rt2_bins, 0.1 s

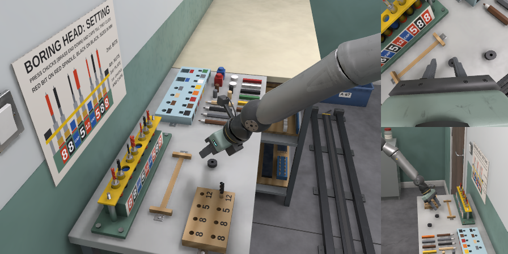R 645 -45 895, 54 -28 -80, -58 -80 -11, 41. Base. Camera 526 683 1515, 19 -79 -59, -97 -22 -2

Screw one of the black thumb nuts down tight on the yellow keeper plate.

0 123 126 124 121 129 133 160 128 128 128
